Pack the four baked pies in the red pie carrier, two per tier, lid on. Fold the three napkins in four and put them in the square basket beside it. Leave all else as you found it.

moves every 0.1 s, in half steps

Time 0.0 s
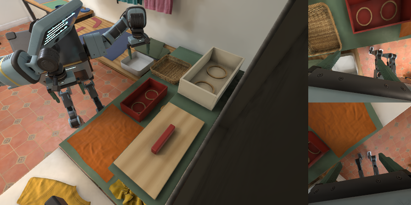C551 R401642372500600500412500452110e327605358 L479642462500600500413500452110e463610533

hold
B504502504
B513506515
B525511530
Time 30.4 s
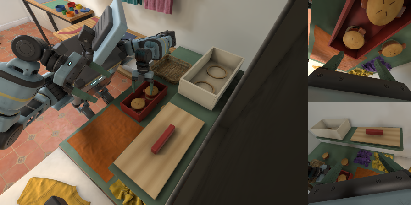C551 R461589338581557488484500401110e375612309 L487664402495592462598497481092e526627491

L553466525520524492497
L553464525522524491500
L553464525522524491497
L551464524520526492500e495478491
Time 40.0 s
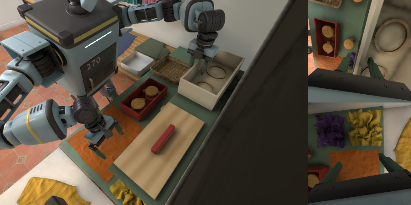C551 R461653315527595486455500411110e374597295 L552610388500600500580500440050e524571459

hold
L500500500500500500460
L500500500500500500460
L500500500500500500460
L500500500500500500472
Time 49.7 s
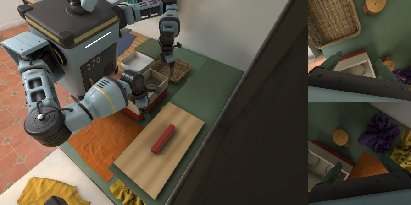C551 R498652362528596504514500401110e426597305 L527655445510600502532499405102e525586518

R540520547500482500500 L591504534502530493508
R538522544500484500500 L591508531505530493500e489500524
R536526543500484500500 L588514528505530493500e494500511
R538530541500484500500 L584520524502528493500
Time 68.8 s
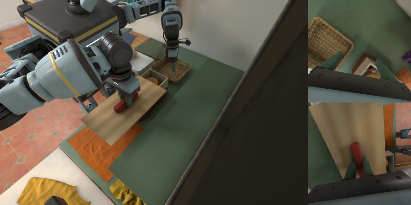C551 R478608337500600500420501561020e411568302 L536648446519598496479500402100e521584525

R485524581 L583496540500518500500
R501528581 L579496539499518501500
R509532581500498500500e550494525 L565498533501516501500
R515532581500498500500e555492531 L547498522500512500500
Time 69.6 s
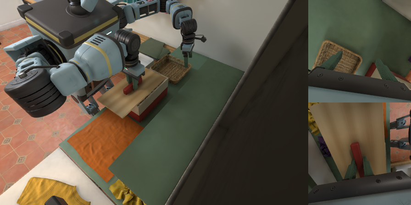C551 R480623374500600500420500560020e432568314 L558647456516598493463500407100e518586531

R516534580
R515534579
R515532579e553506555
R516532580e551506559
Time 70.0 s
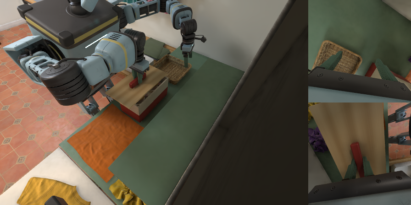C551 R484631392500600499420500559020e445570326 L558648456516598493463500407100e518586531

R516534580e550512563
R516536577e545516561
R515538573503498500500e540518561
R513544564
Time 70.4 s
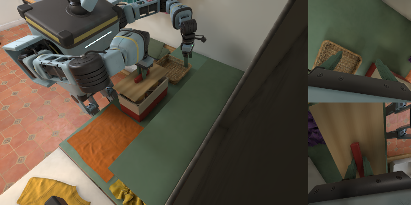C551 R487639409499600500419500559020e456574339 L558648456516598493463500407100e518586531

R508540544
R503540521
R503540506
R500540500
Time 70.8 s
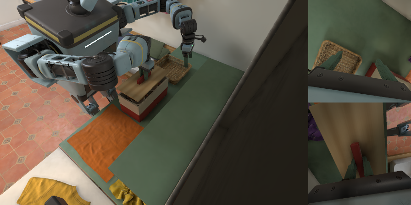C551 R489649415500600500419500559020e460579345 L558648456516598493463500407100e518586531

R500532500
R499522501
hold
hold
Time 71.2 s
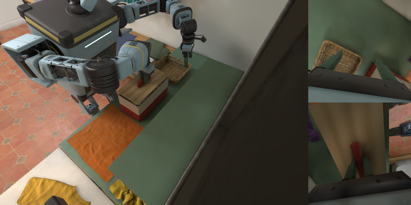C551 R489655415500600500419500559020e460582346 L558648456516598493463500407100e518586531

R501498499
hold
R500498500
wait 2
R499496501
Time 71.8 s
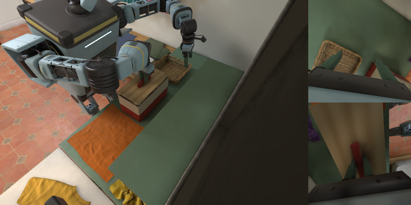C551 R489655415500600500419500559020e460582345 L558648456516598493463500407100e518586531

hold
hold
hold
R501502499
R502506496499500499500
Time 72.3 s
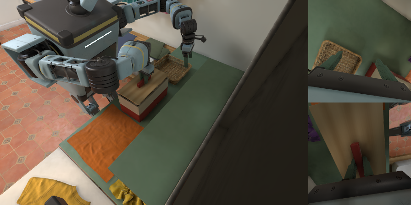C551 R489655415500600500419500559020e460582346 L558647456516598493463500407100e518586531

R502508496
R500506497
hold
R500500500
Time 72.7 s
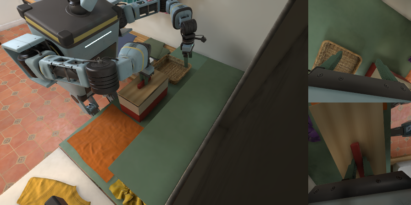C551 R489656414500600500419500559020e460583345 L558648456516598493463500407100e518586531

hold
R500498500
hold
R499498499
R500500500
R500504500
R500506500
R500506500
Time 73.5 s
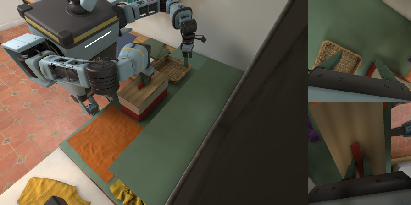C551 R489658414500600500419500559020e460583345 L558648456516598493463500407100e518586531

R500504500
R500504500
R499504499
R499506499
R499508499
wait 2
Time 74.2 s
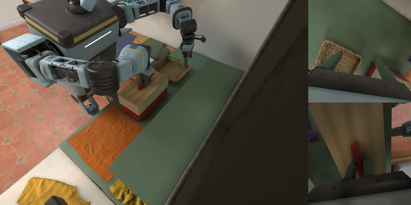C551 R489659414500600500419500559020e461584345 L558648456516598493463500407100e518586531

R499502499
R499500499500500500524
hold
hold
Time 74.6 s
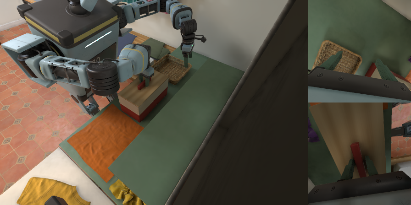C551 R489659414500600500419500559041e461584345 L558648456516598493463500407100e518586531

hold
hold
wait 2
R500486500
R500472500
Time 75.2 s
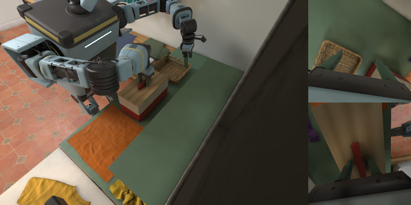C551 R489657414500600500419500559044e460583345 L558647456516598493463500407100e518586531

R500454500
R499446501
R500452500
R500466500
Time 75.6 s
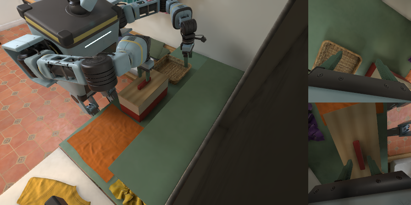C551 R489646414500600500419500559044e459578344 L558647456517598493463500407100e518586531

R500482500
hold
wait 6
B499499499
B499496498
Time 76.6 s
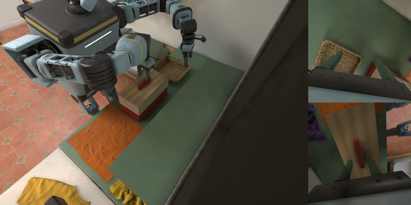C551 R489645414500600500419500559044e459577344 L558648456516598493463500407100e518586530

R500500500 B498493498
hold
hold
B500499499
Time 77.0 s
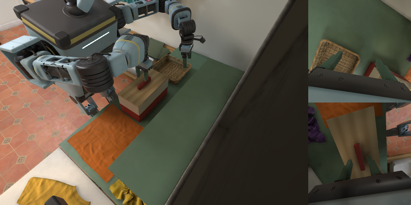C551 R487645412500600500419500559044e457577343 L556647454517598493462500407100e517586529

B500498499
B499497499
B499496499
B499495498
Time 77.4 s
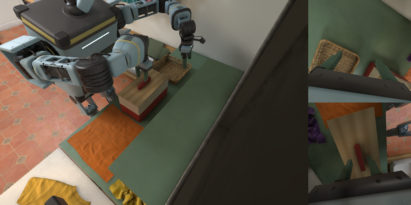C551 R486645411500600500419500559044e456577342 L555647453516598493462500408100e517586527

B499495498
B498494497
B498493497
B498492497
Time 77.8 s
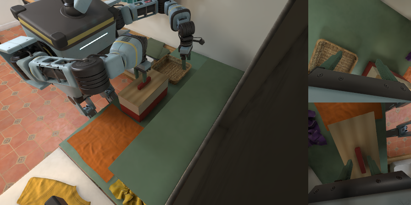C551 R484645409500600500420500560044e453577339 L554648450516598493461500408100e515586525

B498492497
B498492497
B497491497
B497490496
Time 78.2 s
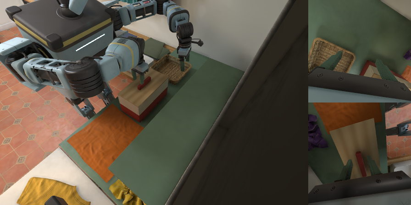C551 R481645406500600500420500561044e449577336 L551648446516598493460500408100e513586521

B497490496
B498490496
B498490496
B497490496
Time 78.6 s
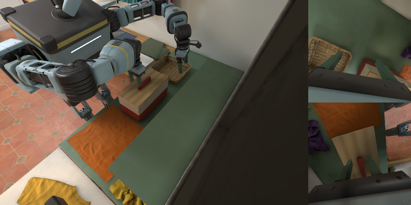C551 R478645401500600500421500562044e445577333 L548647441516598493459500409100e511586516

B497490496
B497490496
B497490496
B497490496
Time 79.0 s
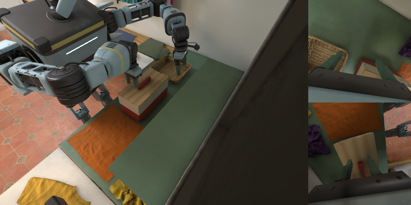C551 R474645397500600500422500563044e440577329 L545647436516598492458500409100e509586512

B498490497
B498491497
B498491497
B498492496
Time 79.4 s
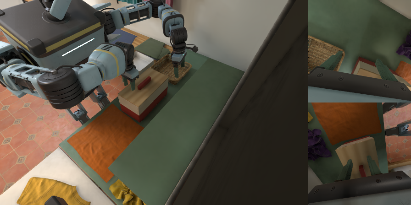C551 R470645394500600500423500563044e436577326 L542647431516598492457500410100e507586508

B498492497
B498493497
B498494498
B498495498
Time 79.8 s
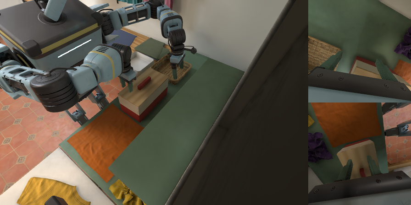C551 R468645391500600500423500564044e433577323 L539647428516598492456500410100e505586505

B499495498
B499496498
B499497499
hold
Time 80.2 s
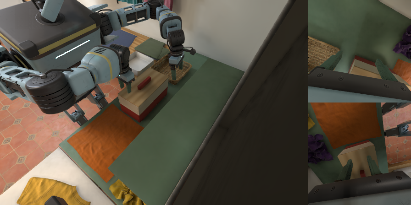C551 R466645389500600500424500564044e431577322 L538647426516598492456500410100e504586503

hold
hold
hold
hold
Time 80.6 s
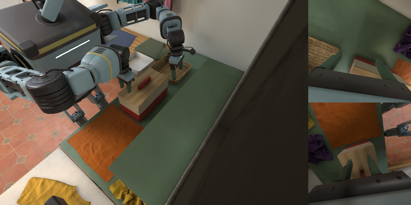C551 R466645389500600500424500564044e431577322 L538648426516598492456500410100e504586503

hold
hold
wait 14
B497500500
B486500500
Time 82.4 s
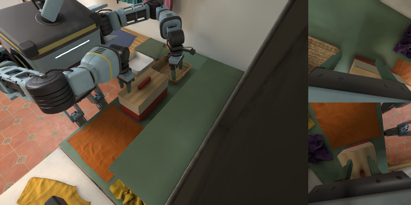C551 R466645390500600500424500564044e431577322 L537648426516598492456500410100e504586503

B471500500
B461500500
B460500500
B471500500
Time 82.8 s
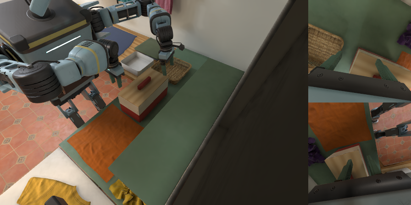C551 R451644400501600500424501564044e419577330 L523647436516598492456500410100e492586512

B488500498
B499498487
B502495470
B500492455
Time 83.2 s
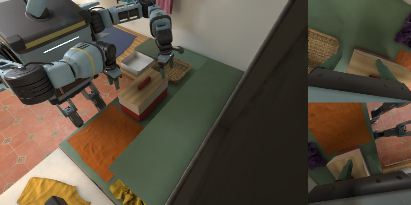C551 R449645394500600500428500569044e411577330 L523648426515598491451500413100e492586508

B498491449
B498492453
B498494466
B499497485
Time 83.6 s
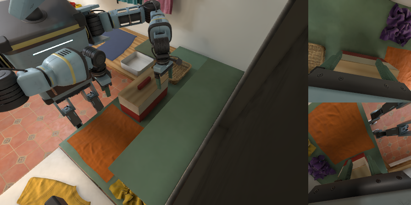C551 R441645382500600500437500577044e395577323 L519648405514598490440500420100e499586488

hold
hold
hold
hold
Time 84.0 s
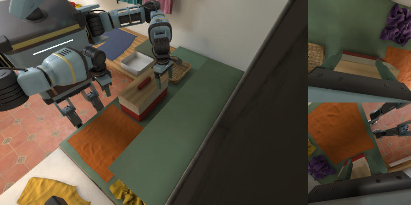C551 R442645383500600500436500577044e395577323 L519647406514598489440500420100e499586488

hold
R501502486500498500500 L495500491500492500497
R503506470 L489500483500484503493
R504512451500496500500 L484502468501476504500
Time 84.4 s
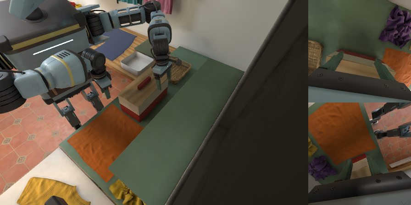C551 R442646379500600500435500576044e393578321 L517648404514599490447499415093e500585486

R506514438500494500500 L479504459500470506495
R506514432500494500500 L476504456498466504500
R506516432500494500500 L476502456498466504496
R507516434500494500500 L478500458500466506500
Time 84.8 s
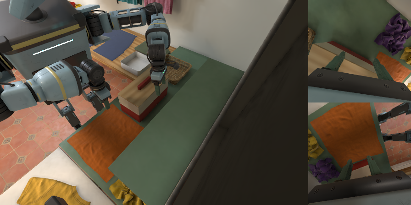C551 R443649364500600500432500573044e387580314 L512648394512599493470497405084e502584476

R507514434500494500500 L478502458500466506495
R506514432500496500500 L478504458500466506500
R504516434500496500497 L476504456500466506495e502490449
R506516432500494500500 L476502456500466506500
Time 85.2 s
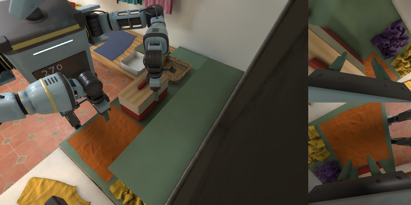C551 R444653349500600500429500571041e381583308 L507649385510599496496497400074e503583465

R506514432500494500500 L478500458501466504495
R507514434500494500500 L478502458501466504500
R507516434499494499500 L476502456498466504496
R506516432499494499500 L476504456498466504500
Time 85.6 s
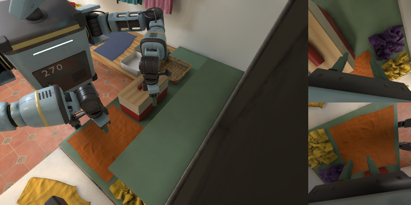C551 R445656334500600500426500567041e376586304 L502649375507600499523497403065e502583454

R504514434500494500500 L478502458498466504495
R506514435500494500500e488504492 L478502458500468506500
R507516434500494500500 L478504458500468506495
R507516434500494500500 L479506459500466506500
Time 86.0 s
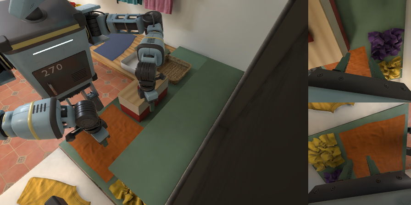C551 R446659319500600500423500564041e373588302 L497650366504600500547498412055e501583444

R506520435500496500497 L479510462500466506495
R507524437499494499500 L480512467498466504500
R507532442499494499500 L484520471498468504497
R505538455 L487538471500474503500
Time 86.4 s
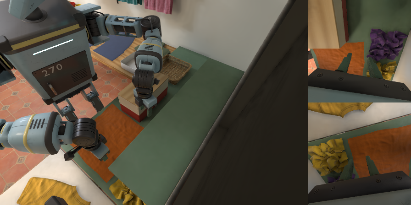C551 R447666306500600500420500560038e372593301 L493654359500600500567500426047e499585436

R506542465 L487556471501482501500
R505548476 L491570478500488500500
R505550482 L498576489499490499495e494532481
R503550486 L499576496500490500500
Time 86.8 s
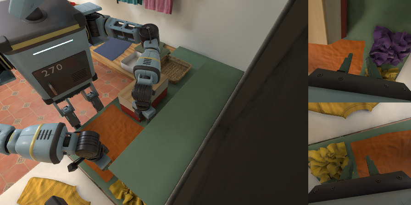C551 R448676301500600500420500560038e373599302 L491669355500600501574500433042e497593430

R503552489500500500500 L499576496500490500497
R503552489 L499578496500490500500
R503552489 L499576493499490499500
R503540492 L500560494497492500500
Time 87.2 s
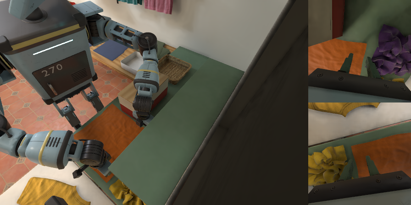C551 R448686299500600500420500560038e376606305 L491684354500600500579500438039e495602426

R503528494 L500542497499496501500
R501514499 L500520500500498500500
hold
R499500499 L499500499
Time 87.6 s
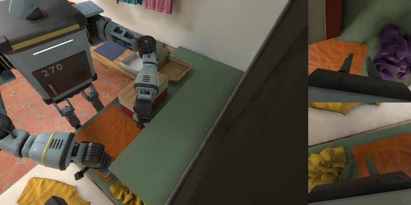C551 R449690298500600500420500560038e377608306 L491690354500600500580500440039e494605425

hold
L500500500
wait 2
L501498501
hold
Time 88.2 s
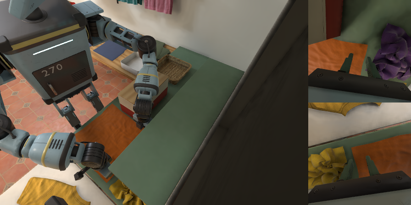C551 R449690298500600500420500560038e377608306 L491690354500600500580500440039e494605425

hold
hold
R500508500 L500510500
R500518500 L500520500
R499530499 L500530503
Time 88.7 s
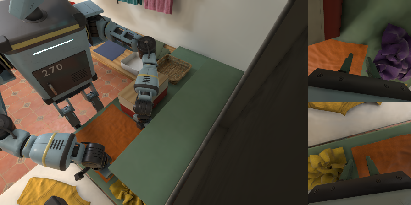C551 R449692298500600500420500560038e377609306 L491692354500600500580500440039e493606425

R497534497 L500534503
R497532497 L500532503
R499524499 L499526501
R500518500 L500522500
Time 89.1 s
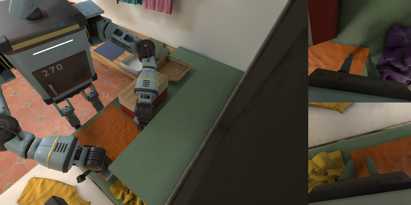C551 R448698297500600500420500560038e378613308 L491698354500600500580500440039e492610424

R500514500 L500516500
R500512500 L500510500
R500508500 L500508500
R500504500 L500508500500498500497
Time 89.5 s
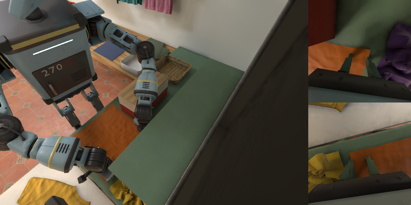C551 R448701298500600500420500560038e378615309 L491700354500600500580500440039e491611424

hold
L501508501500500500500
hold
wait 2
R499504501501500501495 L500508503500500500495
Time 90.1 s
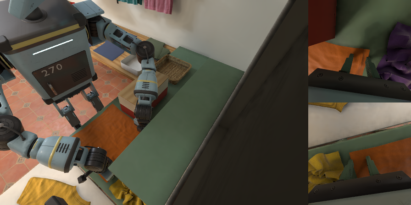C551 R448701298500600500420500560038e378615309 L491700354500600500580500440036e491611424

R497504503501500501490 L497506503500500500490
L496506504
R496504501500500500497 L497508503500500500497
R494504503 L496508504500500500490
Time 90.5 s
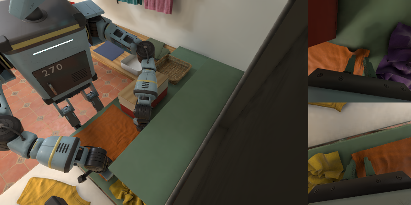C551 R448701298500600500420500560025e378615308 L490700355500600500580500440024e492611424

R494504503500500500497 L497508506500500500497
R496504501 L498508504501500501506
R496504501501500501496 L497508506
R494504503 L496506504500500500495
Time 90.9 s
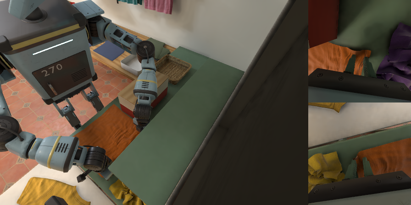C551 R447701298500600500420500560019e377614308 L490700355500600500580500440023e492611424

R494504503500500500496 L496508504500500500490
R494504503 L496508504500500500490
R494504503501500501497 L497508506
L497508506
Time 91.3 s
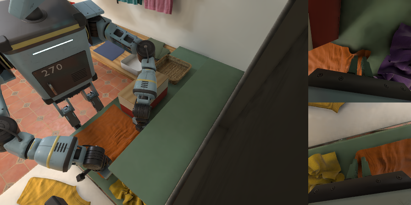C551 R446701299500600500420500560012e376614307 L489700356501600499580499440012e492611425

R496504501500500500494 L495508507501500501494
R493504504500500500494 L493508507501500501494
R491504505501500501495 L493508507501500501495
R493504504
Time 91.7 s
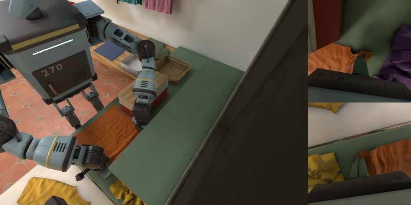C551 R445701300500600500420500560002e375614306 L488700356500600500580500440000e493611425

hold
hold
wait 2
R499498499 L498502504
R497492500 L498494504
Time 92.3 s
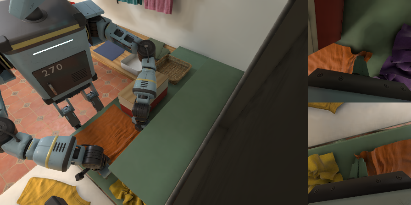C551 R445700300500600500420500560000e375614306 L488700357500600500580500440000e493611426

R499482501 L497484503500500500500
R500474500 L499474501
R500474500 L499474501e504478502
R499486501
